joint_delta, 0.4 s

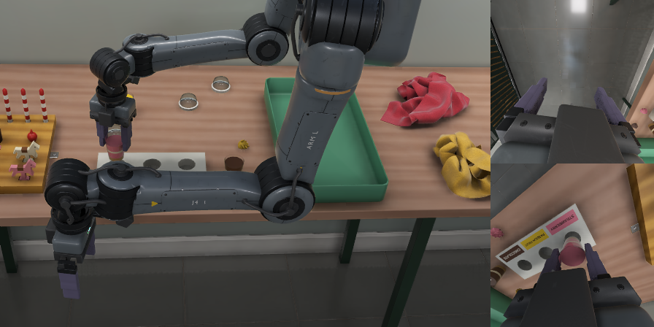R joints 14 -2 -12 74 -33 -88 -35, 480 -111 101, 0 0 -100, 99 -17 0, 48. L joints 3 0 14 97 -4 -100 -10, 438 336 160, 0 0 -100, 0 -100 0, 94. Torso joints 691. Base. Camera 135 1137 1132, 2 -76 -64, -99 -8 7

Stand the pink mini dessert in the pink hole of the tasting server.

R518521461430524567505499 B500500500
